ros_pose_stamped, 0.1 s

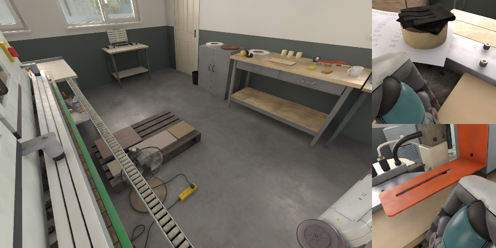R 980 -119 915, 56 36 -74, 52 -86 -2, 0, tips 30 54 100, 26 58 153, 9 54 93. L 1042 104 921, 22 -44 -87, -75 -65 14, 0, tips 30 -55 100, 25 -66 155, 9 -55 93. Base. Camera 849 -602 1518, -61 -51 -61, -64 77 -2
right_pose: {position: {x: 0.9797, y: -0.1185, z: 0.9154}, orientation: {x: -0.900, y: -0.247, z: -0.343, w: 0.106}}
right_gripper: {position: 0.0000}
right_thumb: {thumb_x: 0.0296, thumb_y: 0.0545, thumb_z: 0.0998}
right_index: {index_x: 0.0261, index_y: 0.0579, index_z: 0.1529}
right_middle: {middle_x: 0.0088, middle_y: 0.0544, middle_z: 0.0930}
left_pose: {position: {x: 1.0418, y: 0.1042, z: 0.9209}, orientation: {x: 0.886, y: -0.388, z: 0.193, w: 0.164}}
left_gripper: {position: 0.0000}
left_thumb: {thumb_x: 0.0298, thumb_y: -0.0550, thumb_z: 0.0995}
left_index: {index_x: 0.0247, index_y: -0.0663, index_z: 0.1555}
left_middle: {middle_x: 0.0089, middle_y: -0.0546, middle_z: 0.0934}
base: {forward: 0.0000, left: 0.0000, turn_left: 0.000}

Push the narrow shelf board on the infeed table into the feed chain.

right_pose: {position: {x: 0.9833, y: -0.1203, z: 0.9138}, orientation: {x: -0.900, y: -0.247, z: -0.342, w: 0.106}}
right_thumb: {thumb_x: 0.0297, thumb_y: 0.0538, thumb_z: 0.1004}
right_index: {index_x: 0.0252, index_y: 0.0649, index_z: 0.1550}
left_pose: {position: {x: 1.0331, y: 0.0637, z: 0.9174}, orientation: {x: 0.885, y: -0.390, z: 0.191, w: 0.168}}
left_thumb: {thumb_x: 0.0301, thumb_y: -0.0543, thumb_z: 0.0997}
left_index: {index_x: 0.0258, index_y: -0.0594, index_z: 0.1536}
